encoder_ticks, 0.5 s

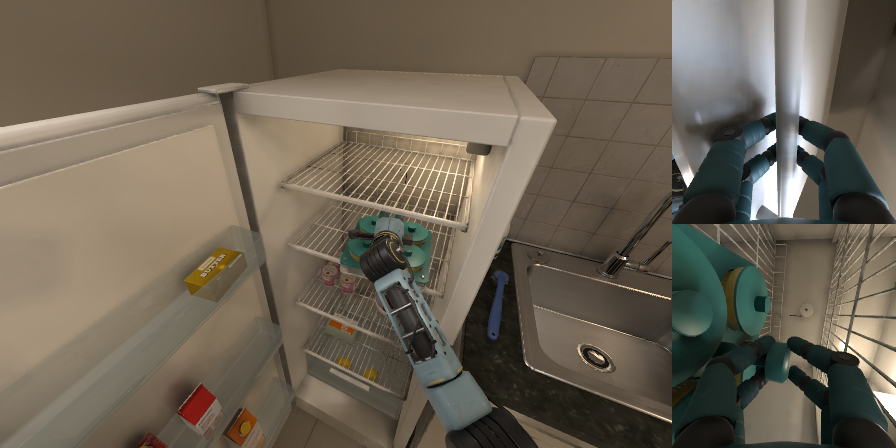R joints 33 -4 -22 84 -42 -56 43, 715 -146 726, 94 -27 -22, 23 0 97, 11, tips 19 -16 131, 19 11 129, -19 10 129, -19 -19 132. L joints -49 102 -41 72 -131 -109 108, 269 487 630, 59 -81 0, 81 59 0, 0, tips 19 6 130, 19 -7 130, -19 -5 130, -19 9 130. Torso joints 795. Base. Head 0 34. Camera 147 2 1112, 82 0 -57, 0 -100 0
2429,2000,1794,3000,1574,1412,2534,11,19,-16,131,19,11,129,-19,10,129,-19,-19,132,1489,3210,1576,2871,555,810,3275,0,19,6,130,19,-7,130,-19,-5,130,-19,9,130,795,0,0,2048,2049,2440

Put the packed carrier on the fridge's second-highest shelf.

2522,2011,1828,2844,1595,1495,2559,0,19,12,116,19,-24,105,-19,-23,105,-19,23,104,1488,3208,1575,2869,554,806,3273,0,19,4,129,19,-4,129,-19,-1,129,-19,6,129,795,0,0,2048,2049,2440
